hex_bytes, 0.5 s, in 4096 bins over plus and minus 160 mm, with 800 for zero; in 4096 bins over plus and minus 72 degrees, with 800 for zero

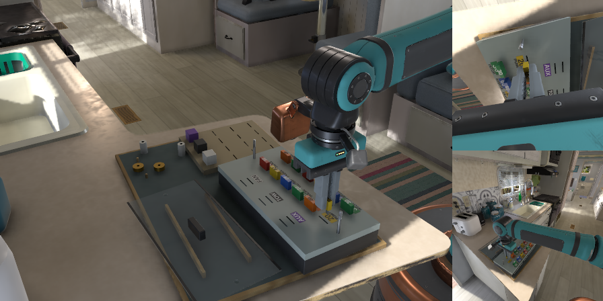R 158 506 673, 0 100 0, -88 0 -47, 7. Camera 608, -1 51 86, 100 3 0

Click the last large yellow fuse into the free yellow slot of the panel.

8047FF871800800800FF6
